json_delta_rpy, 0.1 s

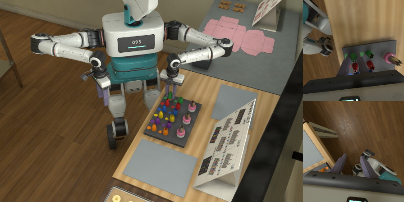R 381 -220 175, 0 0 -100, -94 -34 0, 57. L 303 168 49, 0 0 -100, 58 81 0, 27. Base. Camera 1446 -227 1223, -68 17 -71, 22 98 2

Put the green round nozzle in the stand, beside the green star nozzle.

{"left": {"position": {"x": 0.5, "y": 0.0, "z": -5.0}, "grip": 0.00}}
